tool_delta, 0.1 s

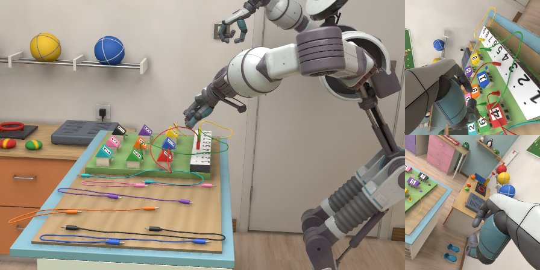R 148 287 2489, 0 100 -1, -99 0 10, 8, tips 24 38 133, 27 78 136, 8 54 93. L -38 506 1820, -64 77 -8, 12 0 -99, 7, tips 24 -39 133, 26 -78 135, 9 -54 93. Base. Camera 688, 1 28 96, 100 -5 0

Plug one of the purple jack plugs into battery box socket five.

R500501500500500500499t500501499i500500500m500500499 L500500501500500500501t500500500i500500500m500500499 B513532500
